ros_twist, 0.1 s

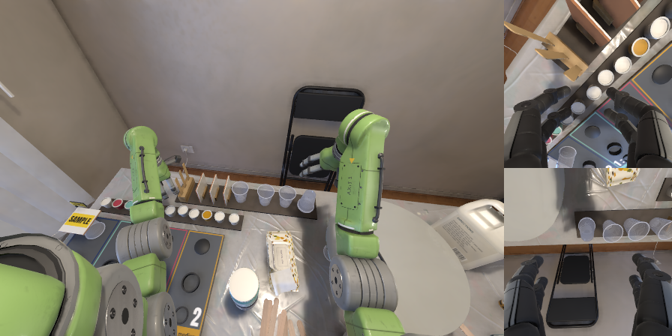R 554 -170 303, 34 2 -94, 0 100 2, 126, tips 18 -74 147, 18 74 147, -18 74 147, -18 -74 147. L 509 410 159, 0 0 -100, -75 -66 0, 51, tips 18 34 146, 18 -33 146, -18 -33 146, -18 33 146. Base. Camera 113 12 796, 65 9 -75, 14 -99 0

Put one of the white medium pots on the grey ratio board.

right_twist: {linear: {x: -0.006, y: 0.000, z: 0.003}, angular: {x: 0.00, y: 0.00, z: 0.00}}
right_gripper: {position: 0.126}
right_thumb: {thumb_x: 0.000, thumb_y: 0.000, thumb_z: 0.000}
right_index: {index_x: 0.000, index_y: 0.000, index_z: 0.000}
right_middle: {middle_x: 0.000, middle_y: 0.000, middle_z: 0.000}
right_ring: {ring_x: 0.000, ring_y: 0.000, ring_z: 0.000}
left_twist: {linear: {x: -0.014, y: 0.026, z: -0.020}, angular: {x: 0.00, y: 0.01, z: -0.13}}
left_gripper: {position: 0.052}
left_thumb: {thumb_x: 0.000, thumb_y: 0.000, thumb_z: 0.000}
left_index: {index_x: 0.000, index_y: 0.000, index_z: 0.000}
left_middle: {middle_x: 0.000, middle_y: 0.000, middle_z: 0.000}
left_ring: {ring_x: 0.000, ring_y: 0.000, ring_z: 0.000}
cmd_vel: {linear: {x: 0.000, y: 0.000}, angular: {z: 0.00}}
